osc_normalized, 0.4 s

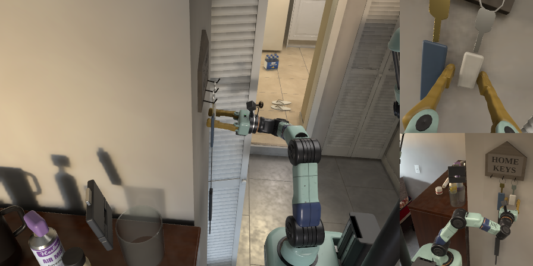R 342 -299 1499, 99 0 10, 0 -100 0, 48. Camera 282 557 2077, 9 -80 -60, -99 -11 0

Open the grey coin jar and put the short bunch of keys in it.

[0.000, 0.000, 0.000, 0.000, 0.000, 0.000, 0.73]
